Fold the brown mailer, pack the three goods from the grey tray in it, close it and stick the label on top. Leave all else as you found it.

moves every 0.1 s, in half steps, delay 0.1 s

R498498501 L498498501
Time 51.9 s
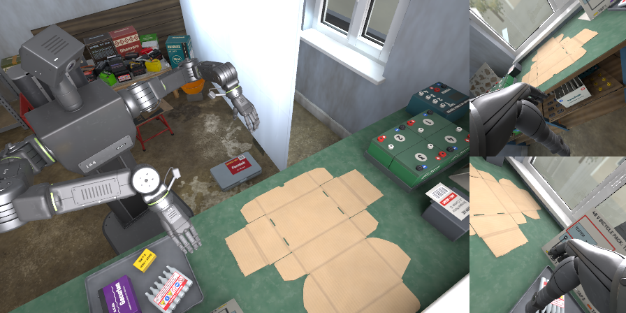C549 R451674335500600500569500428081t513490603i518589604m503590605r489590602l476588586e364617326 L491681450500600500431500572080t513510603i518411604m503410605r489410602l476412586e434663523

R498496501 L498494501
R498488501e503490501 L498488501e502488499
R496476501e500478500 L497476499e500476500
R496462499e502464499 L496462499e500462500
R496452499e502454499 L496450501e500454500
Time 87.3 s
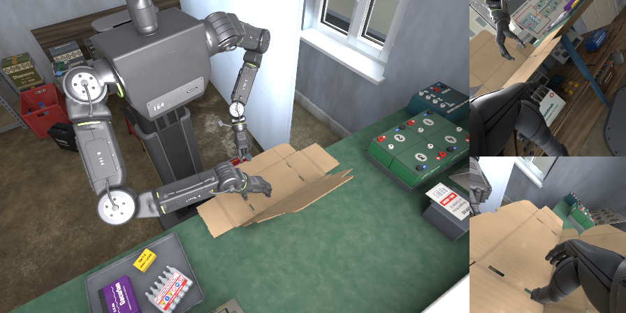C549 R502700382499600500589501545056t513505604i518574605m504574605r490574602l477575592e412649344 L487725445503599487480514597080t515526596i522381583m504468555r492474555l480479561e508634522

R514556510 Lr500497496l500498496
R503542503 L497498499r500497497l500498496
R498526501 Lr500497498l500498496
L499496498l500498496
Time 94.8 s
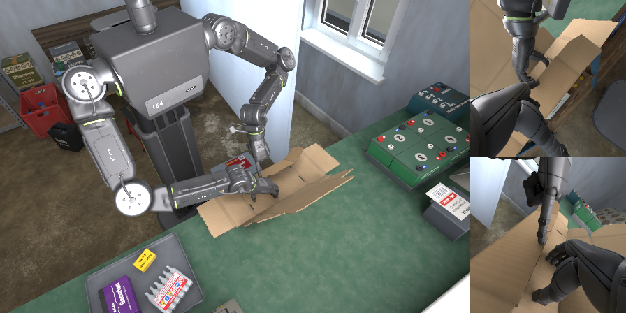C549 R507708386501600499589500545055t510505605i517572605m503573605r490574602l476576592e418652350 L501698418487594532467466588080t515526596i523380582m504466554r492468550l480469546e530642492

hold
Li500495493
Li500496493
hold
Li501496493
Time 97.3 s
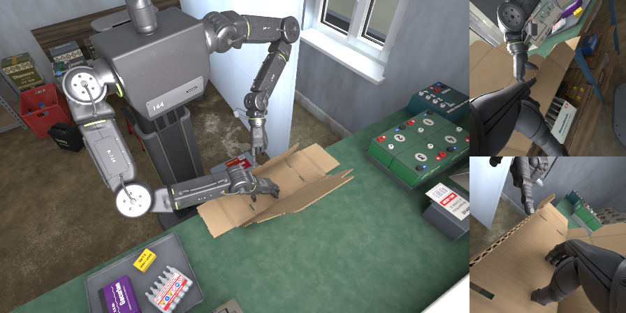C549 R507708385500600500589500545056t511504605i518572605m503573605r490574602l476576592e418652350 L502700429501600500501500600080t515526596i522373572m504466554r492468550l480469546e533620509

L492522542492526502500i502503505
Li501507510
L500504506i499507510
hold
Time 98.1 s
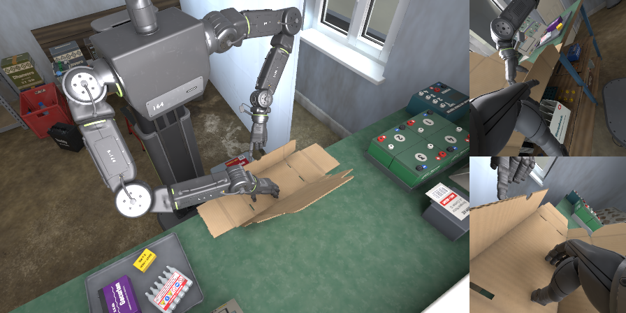C549 R507708385500600500589500545056t511504605i518572605m503573605r490574602l476576592e418652350 L505703438501600498519502598080t515526596i523380582m504466554r492468550l480469546e535612510

L612498539527528487500
Rt501502500 L612498539527530487500
L613498540530532489500
L614498542530534489500
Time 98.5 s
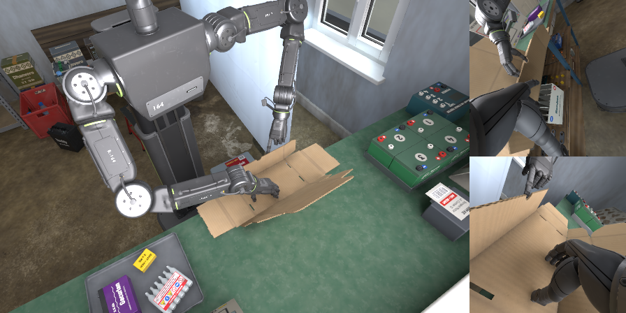C549 R507708385500600500589500545056t511504604i518572605m503573605r490574602l476576592e418652350 L526703446511598515536482592080t515526596i522380582m504466554r492468550l480469546e538602508

L614498542530534489500
L612498537528532489500
L610498525526530490500l501499500
L590498493520524492500
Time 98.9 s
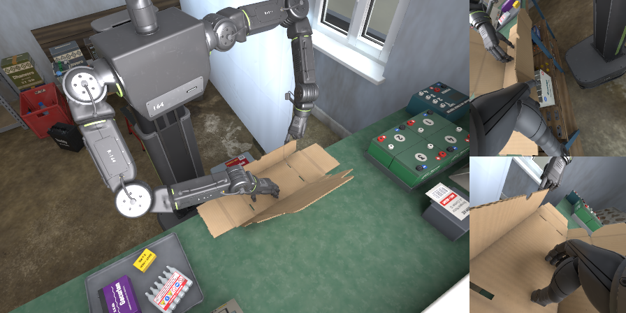C549 R507708385501600500589499545056t511504604i518572605m503573605r490574602l476576592e418652350 L547703453521593529552464578080t515526596i522380582m504466554r492468550l480469545e539600507

L566498457511518495500
L542496426505518496500i500500499l499500500
L528496414501520497500i499499499
L510496409501524497500i498499498
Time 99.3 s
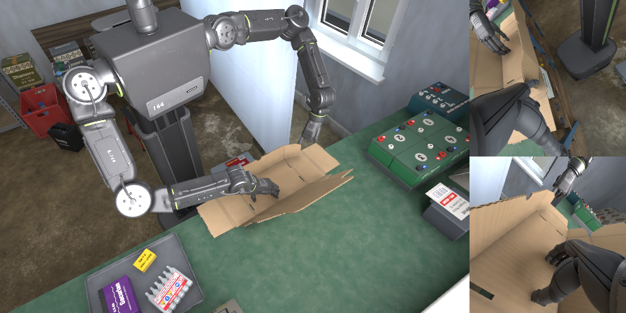C549 R507708385501600500589499545056t511504604i518572605m503573605r490574602l476576592e418652350 L559702446528591531560458568080t515526596i524381582m504466554r492468550l480468545e540611504

L493496408499526498500i497498497
L470496415499528498500i496498497
L452498425500528500500i496497497
L434500441500528500500
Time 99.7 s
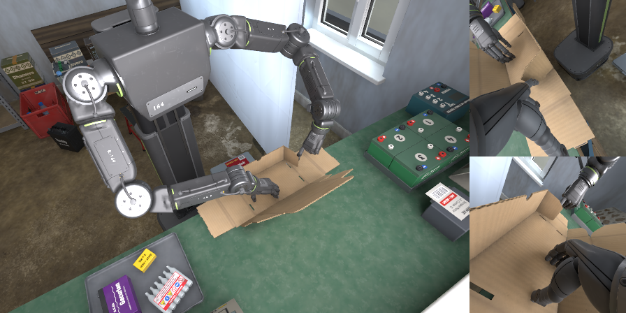C549 R507708385501600500589499545056t512504604i518572605m503573605r490574602l476576592e418652350 L557702430533591526571458557080t515526596i521379581m504466554r492468550l480469545e541623495

L422502459500526500500i500498499
L419504483500520500500i504500500
L428504503500514500500i507502502
L451502511i509498496
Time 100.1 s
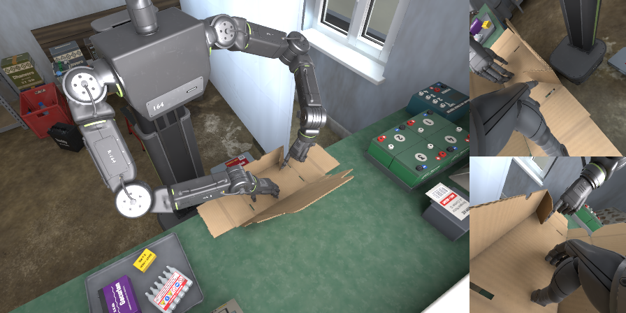C549 R507708385501600500589499545056t512504604i518572605m503573605r490574602l476576592e418652350 L544702423537590521578457545080t515526596i521379582m504466554r492468550l480469545e540628491

L476502510i508496494
Li504495494
L500500500i499495493
L527498494500496500500i493495493
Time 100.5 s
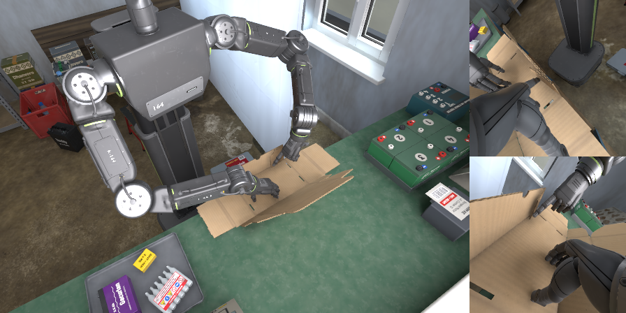C549 R507708385501600500589499545056t512504604i518572605m503573605r490574602l476576592e418652350 L539702425537590520579457544080t515526596i528377578m504466554r492468550l480469545e540628493

L563496487500490500500i489497495
L583496497500486500500i488500499
L584496516500486500500i496504505
L572496536500488500500i504505508
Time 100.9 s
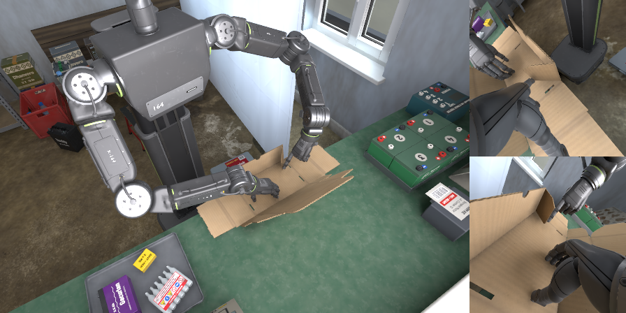C549 R507708385501600500589499545056t512504604i518572605m504573605r490574602l476576592e418652350 L550702424536591523577458549080t515526596i515374573m504466554r492468550l480469545e540628491

L560496551500490500500i507504507
L545496559499492498500
L540494563499492498500
L551486528505490494500
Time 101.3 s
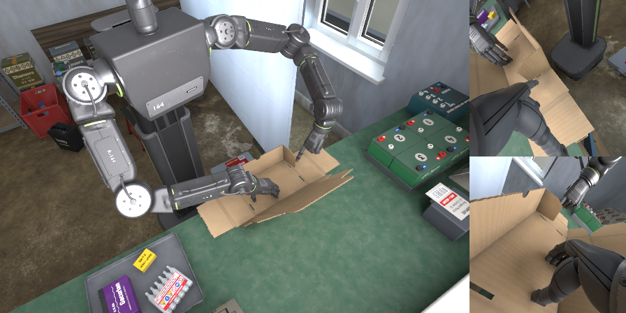C549 R507708385501600500589499545056t512504604i518572605m504573605r490574602l476576592e418652350 L561701434534591525573458553080t515526596i522379581m504466554r492468550l480469545e541623495

L566476482511484488500
L577468445516480483500e519528433
L580466433517480482500e527518416
L559474448512486486500e523506432
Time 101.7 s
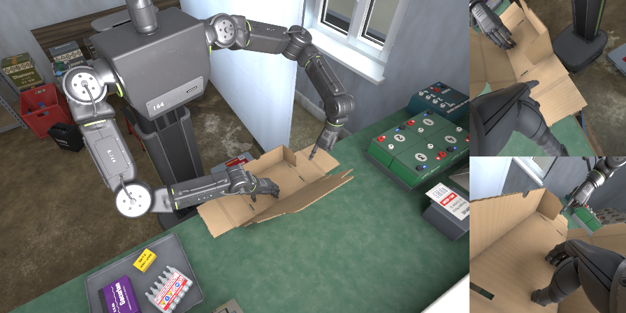C549 R507708385501600500589499545056t511504604i518572605m503573605r490574602l476576592e418652350 L573697431537586534565450557080t515526596i522379581m504466554r492468550l480469545e542623492

L530486470
L507494489503498495500
hold
hold
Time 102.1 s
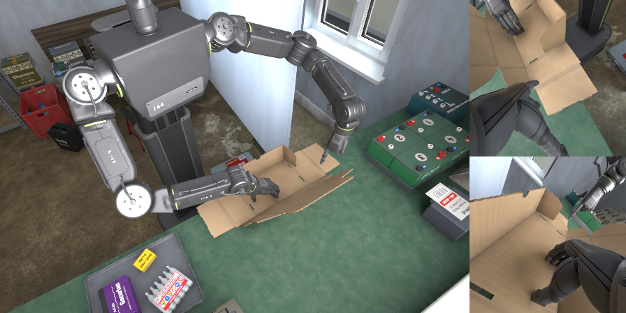C549 R507708385501600500589499545056t512504604i518572605m503573605r490574602l476576592e418652350 L579694426540583539559444558080t515526596i522379581m504466554r492468550l480469545e545624483

hold
hold
L499500498
L501502497
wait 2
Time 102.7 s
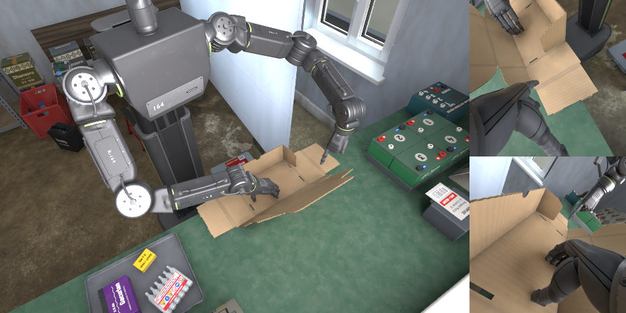C549 R507708385501600500589499545056t512504604i518572605m503573605r490574602l476576592e418652350 L579695426540583539559444558080t515526596i522379581m504466554r492468550l480469545e545624483

hold
L522502468501500497500e509502462
L546506438e517500419
L559512415499504498500e518498390
L554516410498510501500e508504383
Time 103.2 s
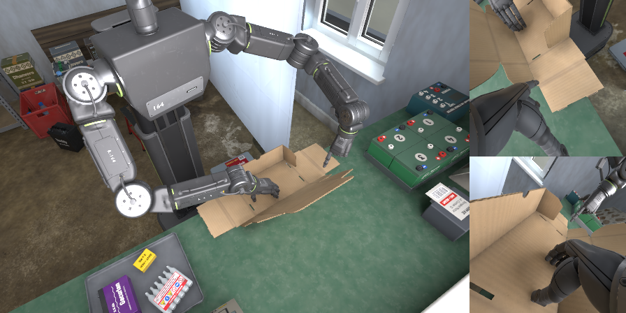C549 R507708385501600500589499545056t511504604i518572605m503573605r490574602l476576592e418652350 L582695421540582540559443558080t515526596i522379581m504466554r492468550l480469545e547624476

L525516419492518507500
L492514433486524515500
L471516453481520520500
L464518471480512525500
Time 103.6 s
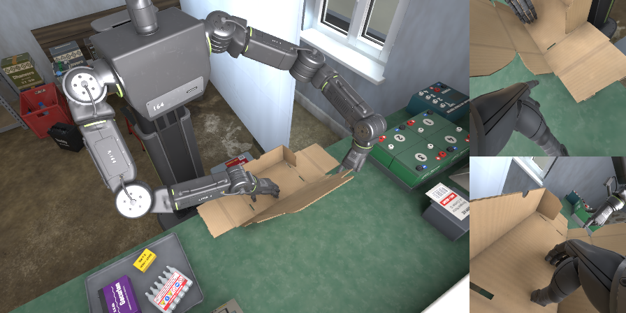C549 R507708385501600500589499545056t512504604i518572605m504573605r490574602l476576592e418652350 L588698407540586533567449554080t515526596i522379581m504466554r492468550l480469545e547626459

L468510497485506519500
L471498521
L474488537
L474486544i502498496
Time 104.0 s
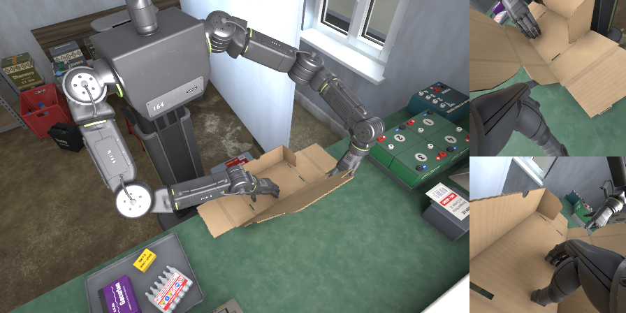C549 R507708385501600500589499545056t512504604i518572605m503573605r490574602l476576592e418652350 L582700404531593522575462554080t515526596i522379581m504466554r492468550l480469545e546628461

L468486545501496497500i503496494
L457486545503494497500i504496493
L447486539505490496500i503498497
L439490532505486496500i502502502
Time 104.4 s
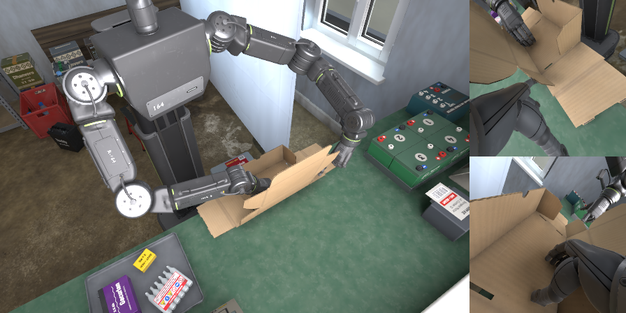C549 R507708385501600500589499545056t512504604i518572605m503573605r490574602l476576592e418652350 L576698412532592523573461555080t515526596i523376577m504466554r492468550l480469545e547625473

L434496518503484497500i501504506
L433500506502482499500i500506508
L435506493501478502500i500506507
L438514482501476502500i500502503
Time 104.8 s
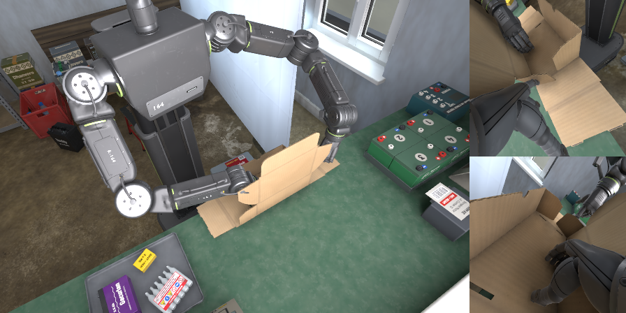C549 R507708385501600500589499545056t512504604i518572605m503573605r490574602l476576592e418652350 L565697417532590528566457561080t515526596i523382584m504466554r492468550l480469545e546622482

L448518468501478502500i501496495e499514484
L455518455500484500500i501493492
L471516448i500494493
L485518452499496498500i500493491
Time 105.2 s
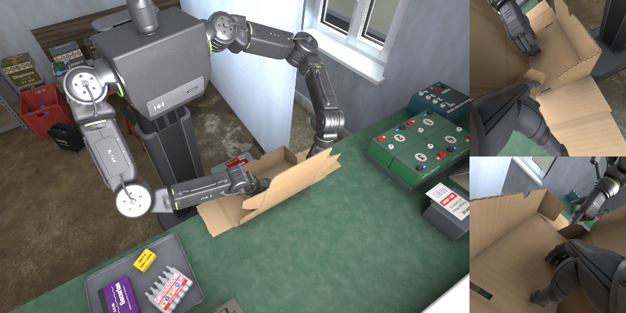C549 R507708385501600500589499545056t512502604i517570605m503572605r490574602l476576592e418652350 L555700413526591533557458570080t515526596i523383585m504466554r492468550l480468545e545625480

L494514468i499493490
Li499494491
Li498498497
L501498504500502500500i499503505
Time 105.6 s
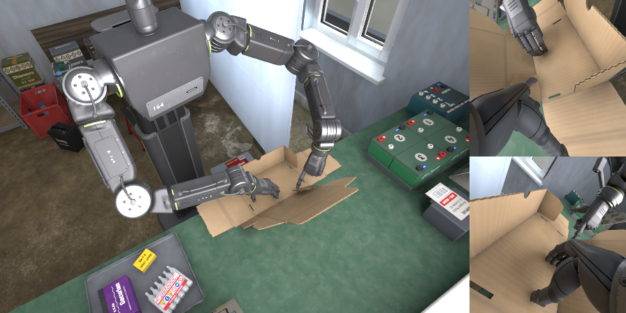C549 R507708385501600500589499545056t512503604i517571605m503573605r490574602l476576592e418652350 L553702406526590533556457571080t515526596i523375574m504466554r492468550l480469545e545628475

L509486529500510500500i499504507
L521472554500518500500i500505507
L537470564i501508510
L551476557500508500500i501508509
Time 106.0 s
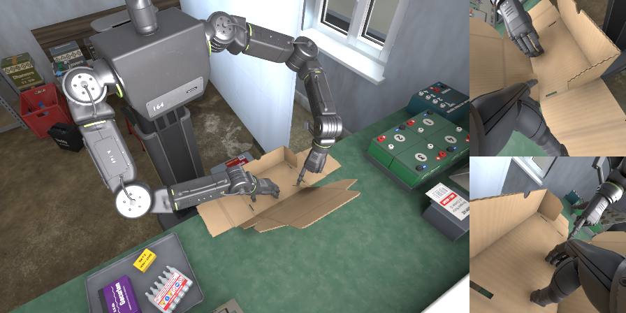C549 R507708385501600500589499545056t512503604i517571605m503573605r490574602l476576592e418652350 L555700410528591532560458568080t515526596i522378580m504466554r492468550l480469545e545626479

L562486539500506500500i501501502
L568494525500510500500i500497496
L570498516500512500500i500495494
L565500513502514499500i500495494
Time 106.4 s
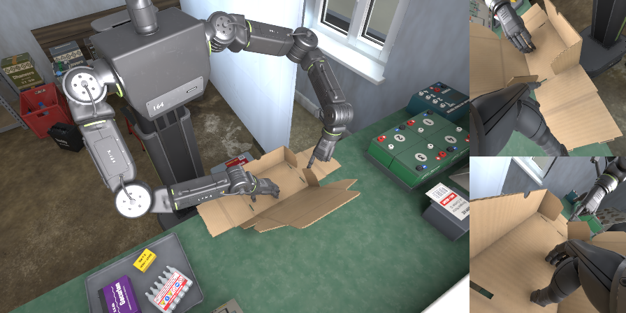C549 R507708385501600500589499545056t512503604i517571605m503573605r490574602l476576592e418652350 L565697419530591529564458565080t515526596i523383586m504466554r492468550l480469545e546621484

L542500508
L520500502
hold
L500500500500500500500
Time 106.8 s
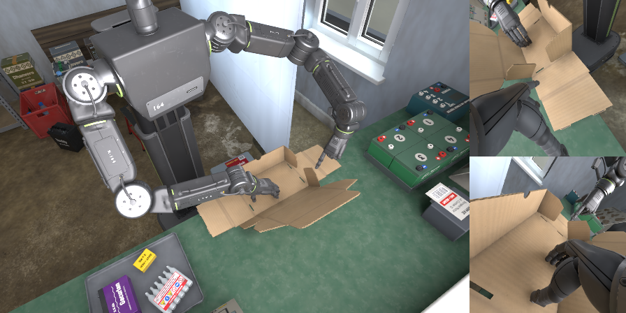C549 R507708385501600500589499545056t512503604i517571605m503573605r490574602l476576592e418652350 L574697420532591528568458560080t515526596i523380582m504466554r492468550l480469545e546622481

hold
hold
L504472501492508509500t498482508i498508509m500501515r499502513l501504509
L507446502486516517500t498477508i495539523m499478545r498484544l501499532
L504430499482520524500t498477506i495541521m499460548r498457549l498474545
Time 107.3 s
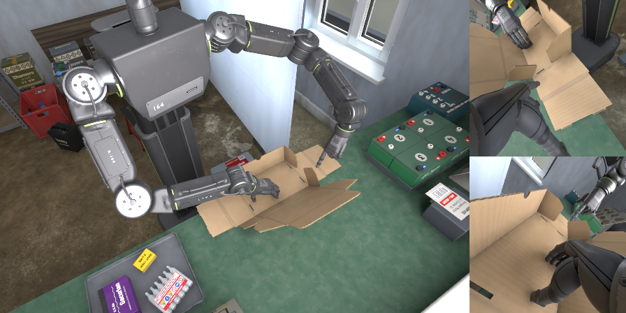C549 R507708385501600500589499545056t512503604i517571605m503573605r490574602l476576592e418652350 L575694420530592525570461560078t513517601i521385588m504468564r492471558l480472551e546622481

L489434491481520527500t500485502i497531511l498451533e508474504
L462454472480516525500t500491501l494458513e508476500
L434476456484510522500t500494501i500507501e503492497
L414492445486506521500t500482499i500515501m500510500r500511500l499503500e500508492
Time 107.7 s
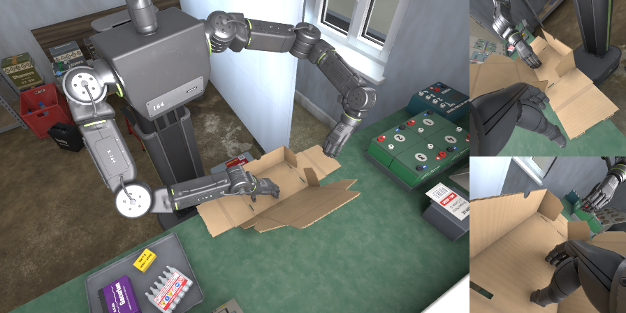C549 R507708385501600500589499545056t512503604i517571605m503573605r490574602l476576592e418652350 L571684417517598511581480554058t513497607i517423605m503428605r490428602l478427592e548617483

L407498443488504523500t500490498i500512500m500508500r500508500l499506500
L405500443488504523500t500500499i500501500m500500499r500499500l500499499
L410502446488502521500t500508499i500493499m500492499r500492500l500493499
L438500463m500493500
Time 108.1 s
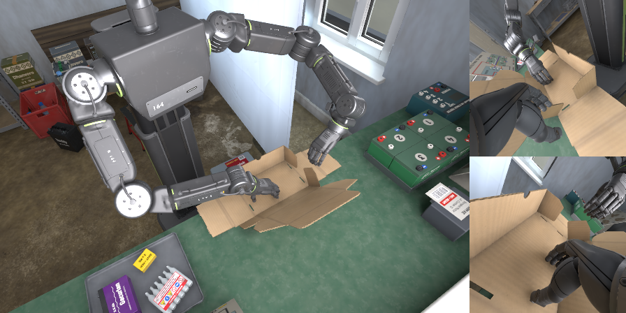C549 R507708385501600500589499545056t512503604i517571605m503573605r490574602l476576592e418652350 L554683407505600503585495553043t513488605i517432606m503433605r490432602l477429592e547619481

L471500482t500504500l500498500
L492500494499500503500
hold
L500500500
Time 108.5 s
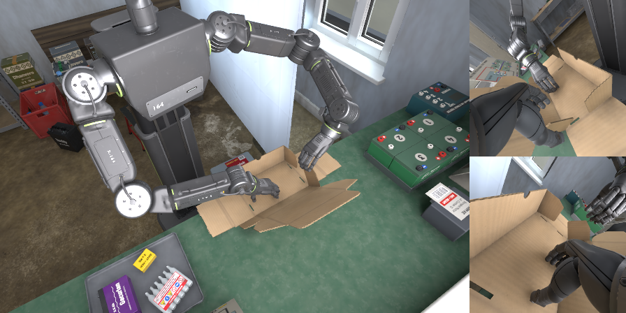C549 R507708385501600500589499545056t512503604i517571605m503573605r490574602l476576592e418652350 L548683403500600500585500553054t512494604i517428605m503428605r490428602l477425592e547621480

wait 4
L501500502
hold
hold
hold
L501516496t500497500i500504500m500503500r500503500l500502500
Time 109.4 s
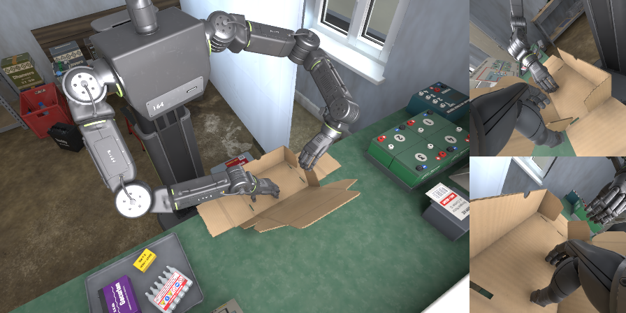C549 R507708385501600500589499545056t512503604i517571605m503573605r490574602l476576592e418652350 L548683403500600500585500553054t512494605i517427605m503428605r490428602l477425592e547621480

L501534491500502500500t500495500i500506500m500505500r500505500l500504500
L505546488500504500500t500495500m500505500r500505500l500504500
L507548487t500495500i500505500m500505500r500505500l500504500
L505548488500504500500t500496500i500505500m500505500r500505500l500504500
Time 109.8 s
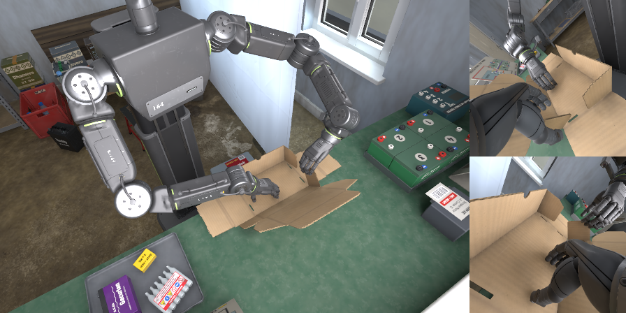C549 R507708385501600500589499545056t512503604i517571605m503573605r490574602l476576592e418652350 L549689402500600500586500552044t513490605i517433605m503432605r490432602l477430592e546624478

L503544491t500496500i500505500m500505500r500505500l500504500
L502530493t500496500i500504500m500505500r500505500l500504500
L501514497t500496500i500504500m500505500r500505500l500504500
Lt500496500i500504500m500505500r500505500l500504500
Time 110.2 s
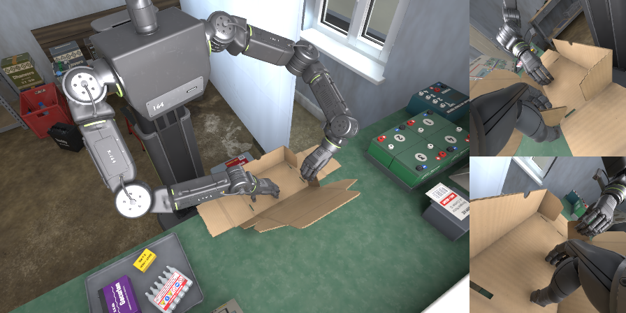C549 R507708385501600500589499545056t512503604i517571605m503573605r490574602l476576592e418652350 L550696400500600500586500550033t513485605i517439605m503439605r490439602l477435592e545628473

Lt500495500i500504500m500505500r500505500l500504500
Lt500495500i500504500m500505500r500505500l500504500
Lt500495500i500504500m500505500r500505500l500505500
Lt500495500i500504500m500505500r500505500l500505500
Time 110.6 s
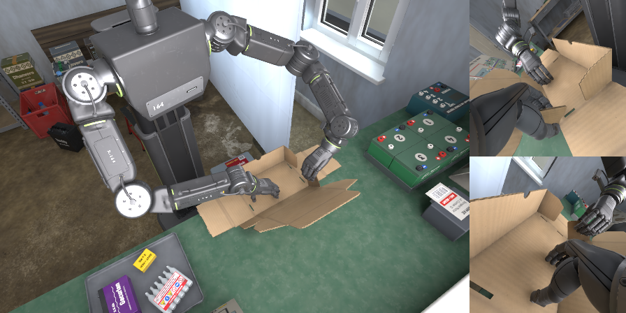C549 R507708385501600500589499545056t512503604i517571605m503573605r490574602l476576592e418652350 L550697400500600500586500550022t513479605i517444605m503445605r490445602l477440592e545628473

Lt500495500i500504500m500505500r500505500l500505500
Lt500495500i500504500m500505500r500505500l500506500
Lt500495500i500504500m500505500r500505500l500506500
Lt500495500i500504500m500505500r500505500l500506500
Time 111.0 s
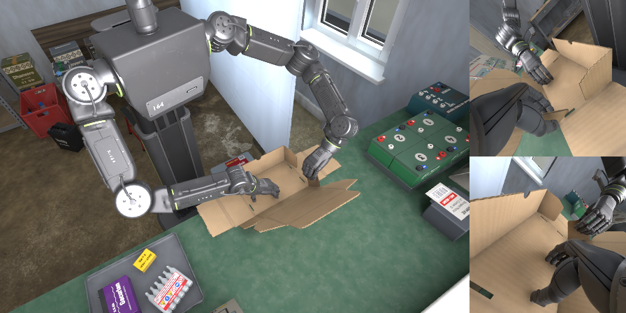C549 R507708385501600500589499545056t512503604i517571605m503573605r490574602l476576592e418652350 L550696400500600500586500550011t513473605i517449605m503451605r490451602l476447592e545628473

Lt500495500i500505500m500505500r500505500l500506500
Lt500499500i500505500m500505500r500500499l501506500
L498500501i500505500m500501499r500500499
L492506507t500495499i500503500m500502499r500501499l501501499
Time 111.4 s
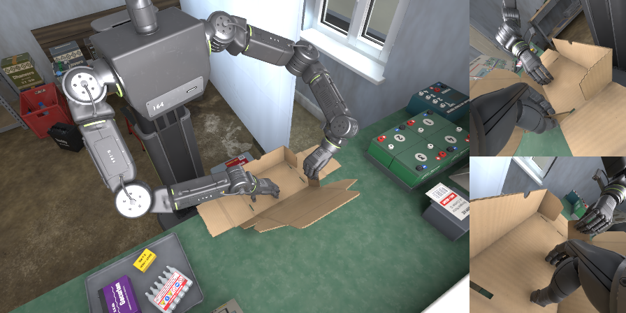C549 R507708385501600500589499545056t512503604i517571605m503573605r490574602l476576592e418652350 L550696400500600500586500550004t513472605i517454605m503456606r490453602l476454592e545628473

L484510515t501489497i500502499m500502499r500501500l500502499
L479516521t502484495i500503498m500504499
L476518524t502484495i500504498m501505498r500502499l500501500
L477524520i500504498
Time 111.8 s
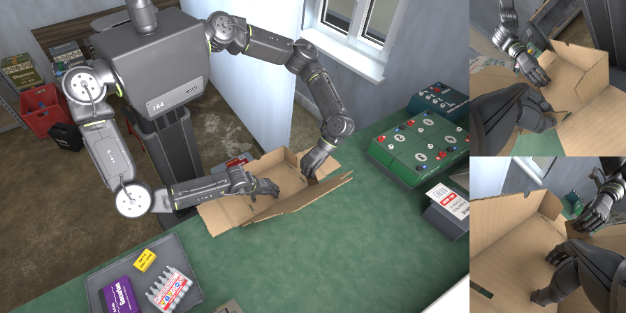C549 R507708385501600500589499545056t512503604i517571605m503573605r490574602l476576592e418652350 L547698403500600500587500550000t512468604i517457605m503456606r490454602l477454592e545628476

L479528519i500505498m501506497l500502500
L479530515e499502509
L479532513i499506497m500506497l499501500
L481538506t502488496r500500501l500501500
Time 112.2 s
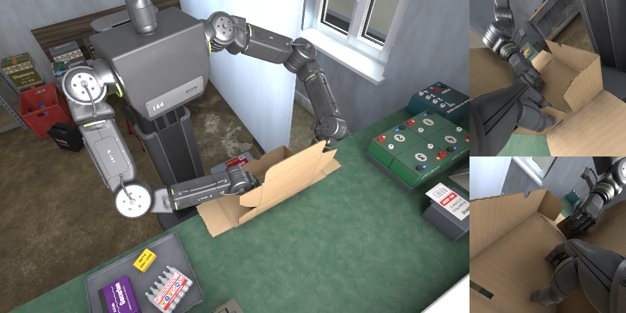C549 R507708385501600500589499545056t512503604i517571605m503573605r490574602l476576592e418652350 L543702406500600500586500550000t513467604i518456605m504456605r490455601l477456592e544628478

R493516498 L484542501
R489482499501502502500 L488546502
R483440499501504502500 L492544502t501487495m500503499r500501499l500501500
R474404498502506499500 L496532501
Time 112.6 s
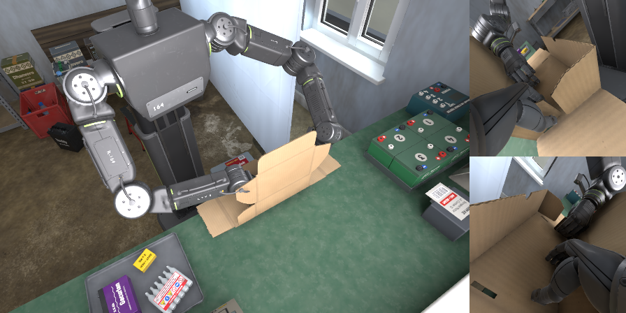C549 R506707385500600500590500544056t512505604i517573605m503574605r490574602l477576591e417652350 L541708406500600500586500551000t514467605i517456604m504458605r490455602l477456592e543631478

R460392493500508500500t501500500 L495524504t500487495i500505498
R443402486502514499500
R433412479501518497500
R435430480504524492500
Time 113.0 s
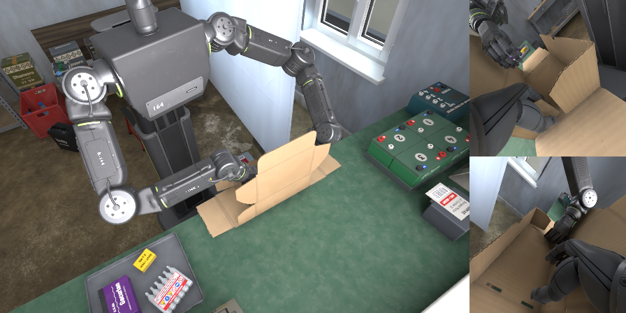C549 R499689384501600500592499538055t513505605i518573605m503574605r490574602l477576591e411649344 L541709406500600500586500551000t514467604i517456604m504457605r490456601l477457592e543631477

R449446482506528486500
R469468489505520488500
hold
hold
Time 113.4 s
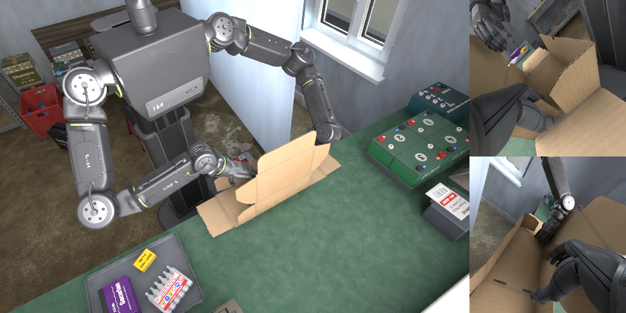C549 R490680382509600502596491525055t513505605i518573605m503574605r490574602l477576591e399649341 L541709406501600500586499551000t514467604i517456604m504457605r490456601l477457592e543631477

hold
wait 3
R501502497
hold
hold
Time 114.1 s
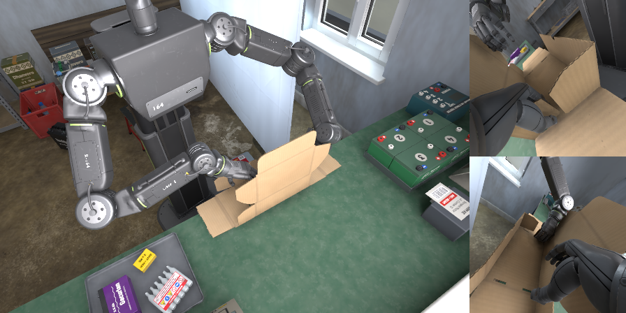C549 R490680381509600502596491525055t513505605i518573605m503574605r490574602l477576591e398649341 L541709406501600500586499551000t514467604i517456604m504457605r490456601l477457592e543631477

hold
Rt500494500i500504500m500496500r500495500l498502499
Rt502496500i500506499m500497501r498495500l498497501
Rt502491499i500506499m499495500r498494500l499494502
Rt503490499i501506499m500494499r498494499l499494502
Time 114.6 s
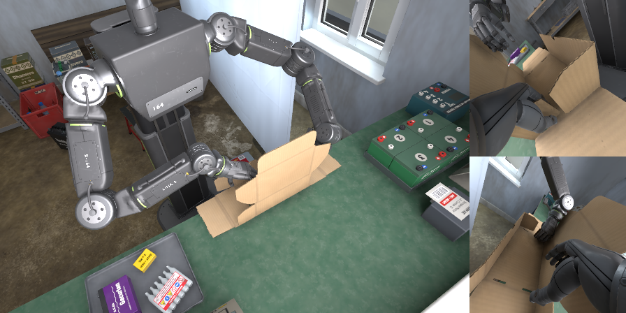C549 R490680381509600502596491525060t513502605i518577605m503571605r489570602l476574592e398649341 L541709406501600500586499551000t514467604i517456604m504457605r490456601l477457592e543631477

Rt502491499i501506499m501494499r499494499l499494501
Rt501492499i501506499m501494499r500494499l499494501
Rt500492498i501506499m501494499r500494499l500494501
Rt499491497i501506498m500494498r501494499l500494501
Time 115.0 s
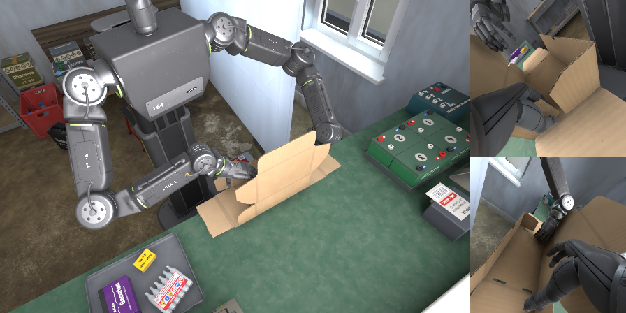C549 R490680381509600502596491525071t516491603i519584604m504564604r487563601l475566594e398649341 L541709406501600500586499551000t514467604i517456604m504457605r490456601l477457592e543631477

Rt499490496i501506498m500494498r501494499l500494500
Ri500506498m500494498r501495498l500494500
Rt500495498i500506498m500495498r501495498l501494500
Ri500506498m500495498r501495498l501495500
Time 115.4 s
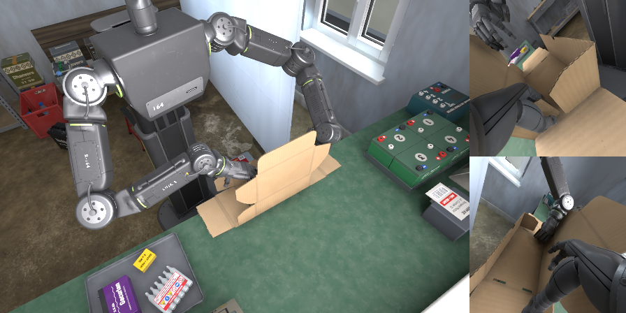C549 R490680381509600502596491525080t515482600i520592602m504556602r488556599l475558595e398649341 L541709406501600500586499551000t514467604i517456604m504457605r490456601l477457592e543631477

Rt499495497i501506497m500495497r500495498l502495500
R507498502502502499500t499492495i501513492m500488493r501488494l505488498 Lt501483493i499507497m500505498l500501499
R536486514501512497500i501512492m500488492r501488493l505488497 Lt502473486i499513494m500508496r500501500l500502499
R571474526501522496500i501512491m500489492r502489493l504488497 Lt504467481i499517492m501510495r501502499
